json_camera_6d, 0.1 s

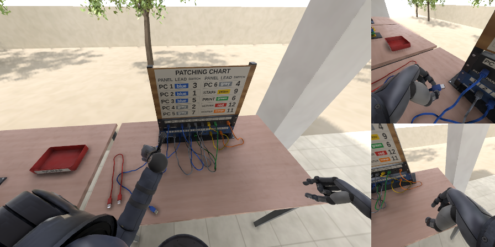R 446 238 448, -57 37 74, 47 -59 66, 17, tips 15 24 124, 15 70 125, 6 43 74, -10 40 66, -21 39 60. L -161 140 678, 20 15 97, 95 20 -22, 5, tips 16 -33 123, 16 -61 124, 7 -45 63, -10 -43 56, -22 -42 51. Base. Head 20 42. Camera 1471, 0 -74 -67
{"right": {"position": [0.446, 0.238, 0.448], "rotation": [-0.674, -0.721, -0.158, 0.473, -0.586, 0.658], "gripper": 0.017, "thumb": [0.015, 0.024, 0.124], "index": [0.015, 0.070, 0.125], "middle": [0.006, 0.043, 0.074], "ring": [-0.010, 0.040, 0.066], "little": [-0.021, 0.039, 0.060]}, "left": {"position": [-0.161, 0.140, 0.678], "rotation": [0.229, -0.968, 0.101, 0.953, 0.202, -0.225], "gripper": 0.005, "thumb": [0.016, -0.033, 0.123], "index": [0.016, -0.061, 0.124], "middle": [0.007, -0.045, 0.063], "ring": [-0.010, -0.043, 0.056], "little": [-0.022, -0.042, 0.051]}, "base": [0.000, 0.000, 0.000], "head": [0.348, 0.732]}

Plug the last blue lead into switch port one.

{"right": {"position": [0.446, 0.238, 0.448], "rotation": [-0.674, -0.722, -0.158, 0.473, -0.586, 0.658], "gripper": 0.017, "thumb": [0.015, 0.024, 0.124], "index": [0.015, 0.070, 0.125], "middle": [0.006, 0.044, 0.074], "ring": [-0.010, 0.040, 0.066], "little": [-0.021, 0.039, 0.060]}, "left": {"position": [-0.149, 0.130, 0.696], "rotation": [0.113, -0.985, 0.129, 0.989, 0.099, -0.112], "gripper": 0.000, "thumb": [0.016, -0.038, 0.122], "index": [0.016, -0.057, 0.123], "middle": [0.007, -0.045, 0.063], "ring": [-0.011, -0.043, 0.056], "little": [-0.022, -0.042, 0.051]}, "base": [0.000, 0.000, -0.001], "head": [0.348, 0.732]}
